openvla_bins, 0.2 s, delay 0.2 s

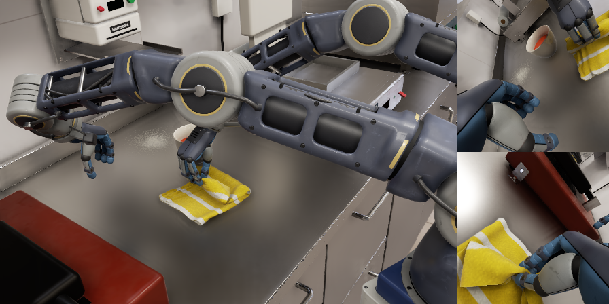R -64 60 968, 5 86 50, -75 37 -55, 0, tips 12 29 105, 18 41 105, 4 42 105, -11 38 102. L -261 27 900, 6 85 52, -30 51 -81, 43, tips 12 -11 104, 18 -67 105, 3 -68 105, -10 -68 102. Camera 594, -7 -85 -52

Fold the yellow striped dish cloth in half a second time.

123 136 128 128 128 128 0 128 128 128 128 128 128 128 128 128 128 128 128 128 128 128 128 128 128 137 128 128 128 128 128 128 128 128 128 128 128 128
